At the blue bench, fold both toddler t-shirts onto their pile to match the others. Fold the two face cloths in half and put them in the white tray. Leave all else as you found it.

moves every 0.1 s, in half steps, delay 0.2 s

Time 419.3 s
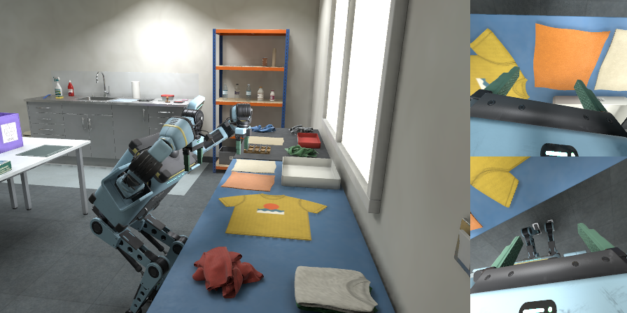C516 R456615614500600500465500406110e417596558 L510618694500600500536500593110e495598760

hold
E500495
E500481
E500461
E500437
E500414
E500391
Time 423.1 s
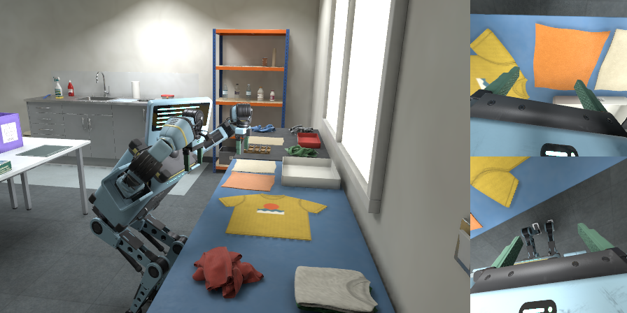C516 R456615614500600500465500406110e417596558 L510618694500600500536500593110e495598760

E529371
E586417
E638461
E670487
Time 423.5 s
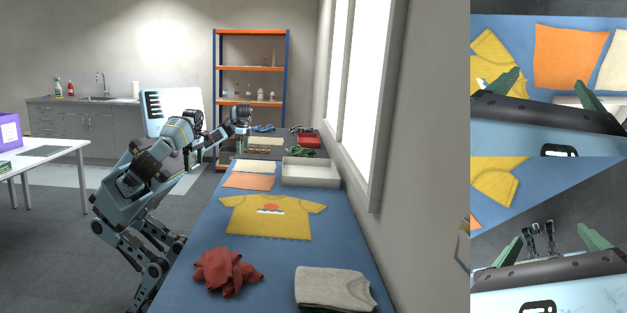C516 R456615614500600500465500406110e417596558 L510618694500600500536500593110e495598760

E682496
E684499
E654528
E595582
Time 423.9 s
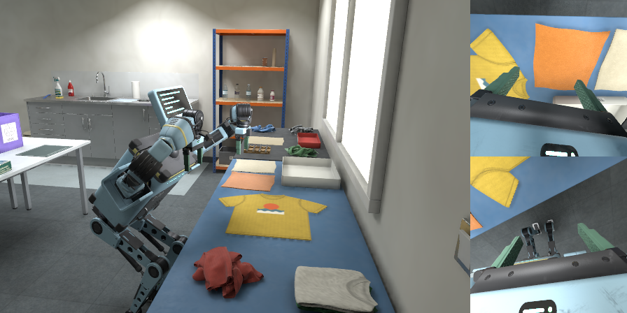C516 R456615614500600500465500406110e417596558 L510618694500600500536500593110e495598760

E544625
E514644
E504641
E501628
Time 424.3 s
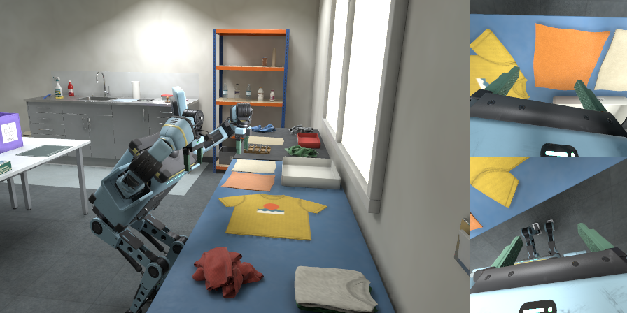C516 R456615614500600500465500406110e417596558 L510618694500600500536500593110e495598760

E501612
E500593
E500572
E500550
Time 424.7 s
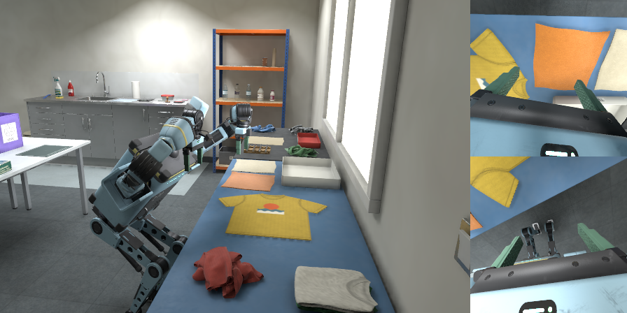C516 R456615614500600500465500406110e417596558 L510618694500600500536500593110e495598760

E500529
hold
hold
hold
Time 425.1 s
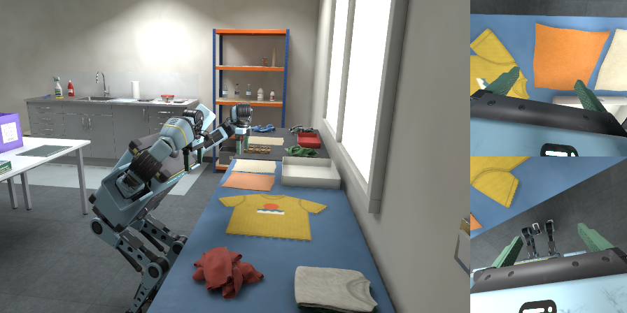C516 R456615614500600500465500406110e417596558 L510618694500600500536500593110e495598760

hold
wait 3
R498492500e500494500 L498492500e498492500
R498478501e498482501 L498478501e496478501
R498466501e495466505 L498464501e491466502
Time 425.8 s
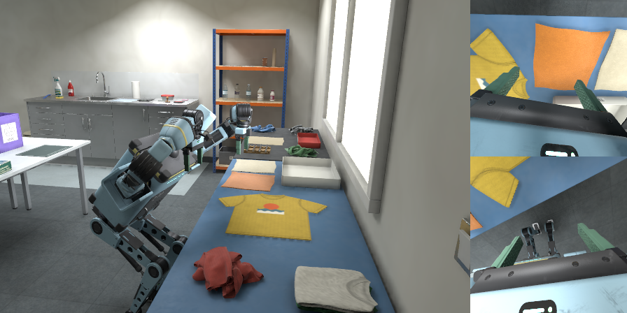C516 R456615614500600500465500406110e417596558 L510618694500600500536500593110e495598760

R498456501e492458506 L498456501e492458498
R500448500e492454508 L498448500500500498500e491454496
R500450500500500498500e492456506 L500450500e491456496
R500458500e493460504 L500458500e492460498
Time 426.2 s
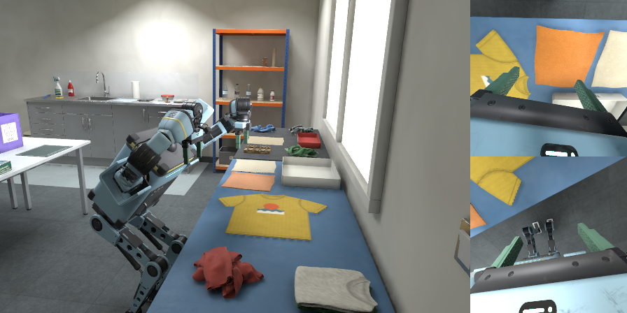C516 R455606615500600500465500406110e416590559 L509609694500600500536500593110e493591760

R500462500e493460504 L500462500e494460499
R500462500e495460505 L502462500e494460500
R500460498e495458505 L502460500e492458500
R500462498e495458505 L500462500e492460498
